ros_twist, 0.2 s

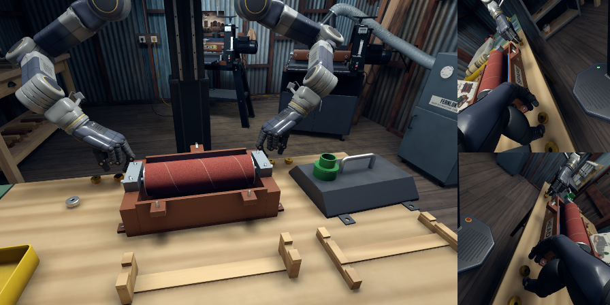R 331 -226 45, 0 0 -100, 11 99 0, 36, tips 15 22 125, 24 72 125, 6 73 125, -10 40 66, -21 39 59. L 332 224 47, 0 0 -100, -10 100 0, 36, tips 15 -21 124, 23 -72 126, 6 -72 125, -10 -40 66, -21 -39 60. Base. Camera 936 -27 397, -86 16 -48, 19 98 0

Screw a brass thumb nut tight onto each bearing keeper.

right_twist: {linear: {x: 0.000, y: -0.005, z: -0.056}, angular: {x: 0.00, y: 0.00, z: 0.02}}
right_gripper: {position: 0.034}
right_thumb: {thumb_x: 0.000, thumb_y: 0.012, thumb_z: 0.000}
right_index: {index_x: 0.000, index_y: -0.010, index_z: 0.000}
right_middle: {middle_x: 0.000, middle_y: -0.010, middle_z: 0.000}
right_ring: {ring_x: 0.000, ring_y: 0.000, ring_z: 0.000}
right_little: {little_x: 0.000, little_y: 0.000, little_z: 0.000}
left_twist: {linear: {x: 0.001, y: -0.004, z: -0.058}, angular: {x: 0.00, y: 0.00, z: 0.00}}
left_gripper: {position: 0.034}
left_thumb: {thumb_x: 0.000, thumb_y: -0.013, thumb_z: 0.000}
left_index: {index_x: 0.000, index_y: 0.012, index_z: 0.000}
left_middle: {middle_x: 0.000, middle_y: 0.015, middle_z: 0.002}
left_ring: {ring_x: 0.000, ring_y: 0.000, ring_z: 0.000}
left_little: {little_x: 0.000, little_y: 0.000, little_z: 0.000}
cmd_vel: {linear: {x: 0.000, y: 0.000}, angular: {z: 0.00}}
